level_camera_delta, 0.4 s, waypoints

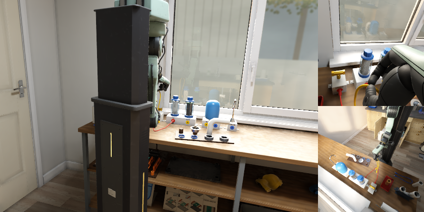R 7 249 1511, -20 90 40, 79 -9 61, 0, tips 22 45 130, 25 63 132, 8 54 75, -14 53 66. Base. Camera 542, 1 23 97, 100 -4 0

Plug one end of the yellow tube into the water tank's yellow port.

R500500500500500500500t502514492i503486491m500500501r500499500 B500500500
